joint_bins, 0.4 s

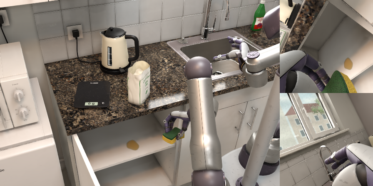R joints -55 -12 139 81 -93 -9, 354 -249 1185, 95 1 -32, 14 -92 37, 106, tips 16 -12 136, 28 115 137, 5 116 138, -18 116 134. L joints -47 48 141 -101 57 134, 383 1 807, 7 39 -92, -100 7 -5, 42, tips 16 -16 137, 25 -75 138, 5 -74 138, -13 -68 134. Camera -339 818 1826, 62 -52 -59, -64 -77 1

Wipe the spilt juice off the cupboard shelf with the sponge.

128 128 128 128 128 128 255 128 128 128 128 128 128 128 128 128 128 128 128 167 171 93 100 136 133 64 128 128 128 128 128 128 128 128 128 128 128 128
